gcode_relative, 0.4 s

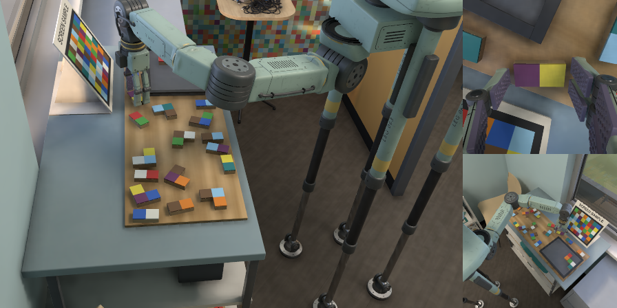R 709 -239 37, 0 0 -100, -22 98 0, 66. Base. Camera 943 936 879, -32 -68 -66, -93 35 9

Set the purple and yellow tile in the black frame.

G91 G1 X0.5 Y0.4 Z-0.3 A0.0 B0.0 C0.0 S48.4
